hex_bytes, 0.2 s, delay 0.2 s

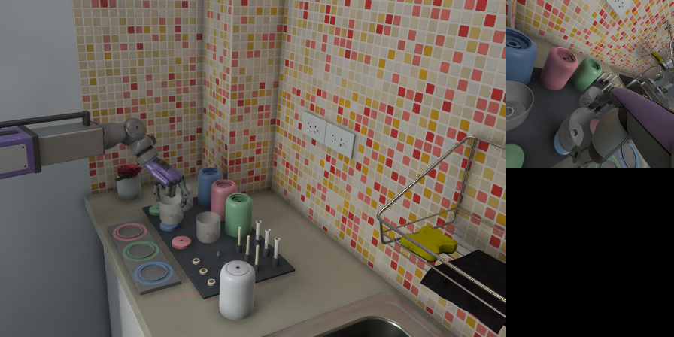R -209 642 1216, 1 100 0, 95 -1 -31, 64, tips 15 5 123, 24 84 123, 6 85 123, -8 28 66, -17 31 57. Base. Camera 746, 2 40 92, 100 -5 0

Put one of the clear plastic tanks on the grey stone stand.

69C6498047E881182F77C800800800800800800800800800800800800800800800800800800
